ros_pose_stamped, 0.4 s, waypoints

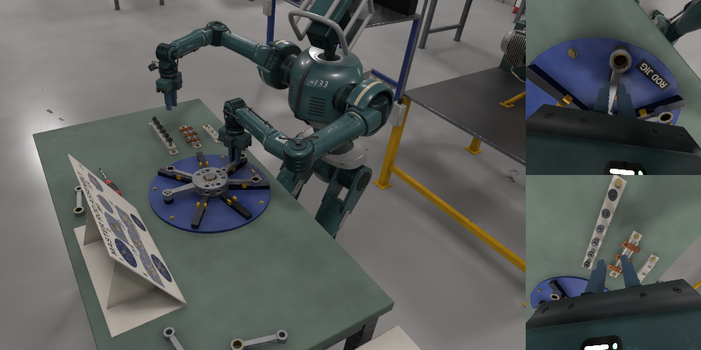R 407 -430 142, 0 1 -100, -88 -47 0, 28. L 358 -90 54, 0 0 -100, -27 96 0, 14. Base. Camera 1131 926 955, -53 -59 -60, -77 64 4
right_pose: {position: {x: 0.4073, y: -0.4302, z: 0.1419}, orientation: {x: -0.859, y: 0.512, z: 0.001, w: 0.003}}
right_gripper: {position: 0.0276}
left_pose: {position: {x: 0.3580, y: -0.0901, z: 0.0543}, orientation: {x: 0.138, y: -0.990, z: 0.002, w: 0.000}}
left_gripper: {position: 0.0139}
base: {forward: 0.0000, left: 0.0000, turn_left: 0.000}

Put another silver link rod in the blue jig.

right_pose: {position: {x: 0.4076, y: -0.4301, z: 0.1419}, orientation: {x: -0.859, y: 0.513, z: 0.001, w: 0.003}}
left_pose: {position: {x: 0.3697, y: -0.0864, z: 0.0541}, orientation: {x: 0.139, y: -0.990, z: 0.001, w: -0.001}}
left_gripper: {position: 0.0000}
